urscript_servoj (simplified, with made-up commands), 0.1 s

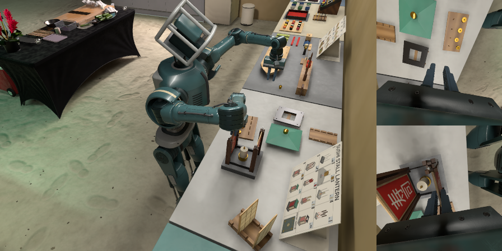R joints 108 11 -112 119 -82 66 15, 302 2 201, 0 0 -100, -100 3 0, 10. L joints 117 76 -103 107 100 -100 -59, 397 387 326, -1 0 -100, -100 1 1, 21. Torso joints 484. Base. Camera 502 -935 1086, -33 67 -66, 91 41 -4
right: servoj([1.8861, 0.1955, -1.9479, 2.0804, -1.4383, 1.1550, 0.2531])
right: rq_move(232)
left: servoj([2.0364, 1.3241, -1.8030, 1.8697, 1.7507, -1.7506, -1.0362])
left: rq_move(207)
set_torso([0.484])
set_base([0.000, 0.000, 0.0000])

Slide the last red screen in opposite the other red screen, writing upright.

right: servoj([1.8864, 0.1955, -1.9476, 2.0814, -1.4385, 1.1556, 0.2535])
right: rq_move(207)
left: servoj([2.0373, 1.3241, -1.8025, 1.8699, 1.7512, -1.7516, -1.0358])
set_base([0.000, 0.000, -0.0003])
